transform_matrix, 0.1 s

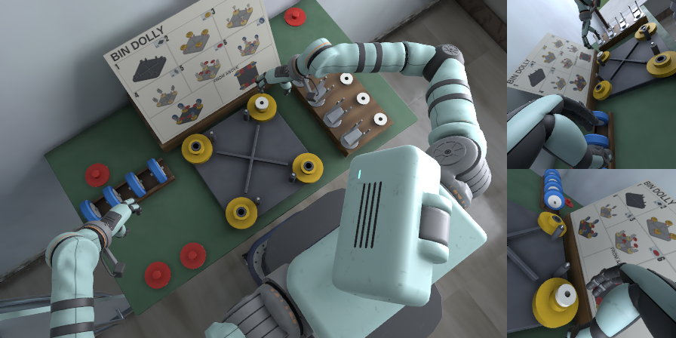R 497 -134 116, 1 2 -100, 71 70 2, 54, tips 12 6 105, 20 73 105, 6 73 105. L 384 363 189, 0 -1 -100, -57 82 -1, 36, tips 13 -15 104, 20 -64 105, 6 -63 105. Base. Camera 125 196 1089, 22 -15 -96, -57 -82 0
right matrix: -0.705 0.710 0.012 0.497 0.710 0.704 0.016 -0.134 0.003 0.020 -1.000 0.116; gripper: 0.054; thumb: 0.012 0.006 0.105; index: 0.020 0.073 0.105; middle: 0.006 0.073 0.105
left matrix: -0.821 -0.572 -0.001 0.384 -0.572 0.821 -0.007 0.363 0.005 -0.005 -1.000 0.189; gripper: 0.036; thumb: 0.013 -0.015 0.104; index: 0.020 -0.064 0.105; middle: 0.006 -0.063 0.105
base: 0.000 0.000 0.000

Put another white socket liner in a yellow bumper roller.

right matrix: -0.706 0.709 0.008 0.485 0.709 0.705 0.016 -0.178 0.006 0.017 -1.000 0.146; gripper: 0.055
left matrix: -0.820 -0.572 -0.001 0.384 -0.572 0.820 -0.006 0.363 0.004 -0.004 -1.000 0.190; index: 0.020 -0.063 0.105; middle: 0.006 -0.064 0.105
